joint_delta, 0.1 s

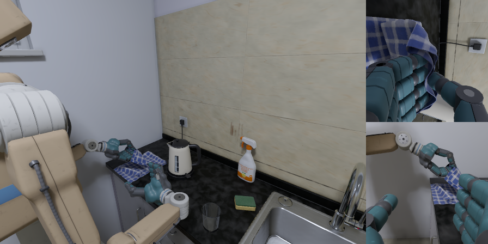R joints -4 11 86 98 -81 -7, 393 -68 976, 17 98 -7, 98 -18 0, 109, tips 0 -69 181, 43 66 184, 14 66 184, -14 66 184, -43 66 184. L joints -5 7 103 23 -37 162, 576 244 952, 87 -17 -47, 46 -8 88, 0, tips 0 13 181, 43 -9 184, 14 -9 184, -14 -9 184, -43 -9 184. Torso joints 675. Camera -59 -652 1515, 76 55 -34, 58 -81 -3

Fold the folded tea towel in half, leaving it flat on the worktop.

R500500500500500500501t500499500i500500500m500500500r500500500l500500500 L545522497506458518500t500471485i500513494m500513494r500513494l500513494
